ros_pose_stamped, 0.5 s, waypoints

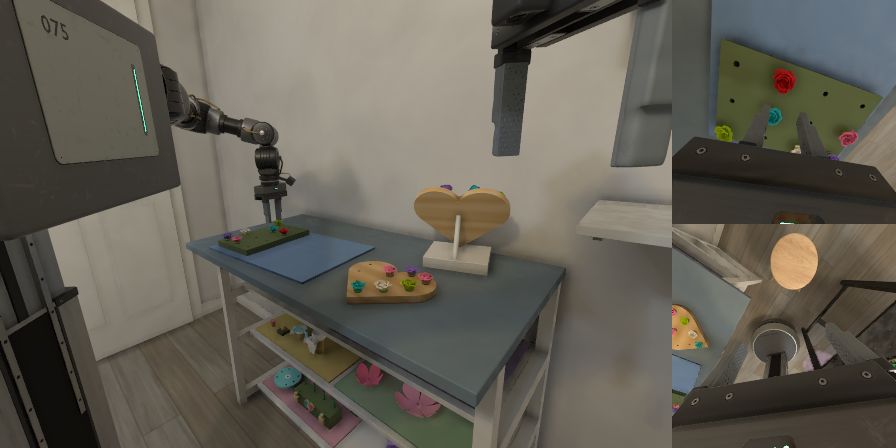R 574 -234 337, 0 0 -100, 0 -100 0, 110. L 225 640 88, 0 -1 -100, -63 -78 0, 38. Camera 411 -453 345, 3 97 -26, 100 -4 -5
right_pose: {position: {x: 0.5736, y: -0.2340, z: 0.3365}, orientation: {x: -1.000, y: 0.000, z: 0.000, w: 0.000}}
right_gripper: {position: 0.1100}
left_pose: {position: {x: 0.2254, y: 0.6397, z: 0.0877}, orientation: {x: 0.943, y: -0.332, z: 0.001, w: 0.002}}
left_gripper: {position: 0.0379}

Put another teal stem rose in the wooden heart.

right_pose: {position: {x: 0.5738, y: -0.2342, z: 0.3364}, orientation: {x: -1.000, y: 0.001, z: 0.000, w: 0.000}}
left_pose: {position: {x: 0.2146, y: 0.6668, z: 0.0723}, orientation: {x: 0.944, y: -0.330, z: 0.001, w: 0.001}}
